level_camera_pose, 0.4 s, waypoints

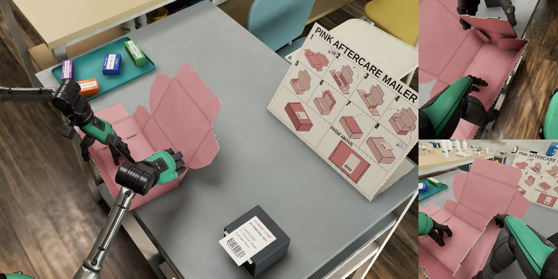R -152 976 686, -33 89 31, 74 4 67, 96, tips 15 -24 117, 22 116 117, 4 118 119, -13 118 115, -28 114 95. L -318 1038 777, -33 94 -11, -94 -33 -6, 83, tips 20 -22 125, 21 -106 124, -1 -134 116, -12 -106 122, -28 -104 102. Base. Camera 1895, 0 78 63, 100 0 0
R462744422467589531574504567096t500500500i500500500m500500500r500500500l500500500 L421760444467594489406467494083t500500500i500500500m500500500r500500500l500500500 B500500500

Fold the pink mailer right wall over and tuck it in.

Rt499488490i500515488m500511491r500512490l498508492 L422761444466593489407465493081t500498500
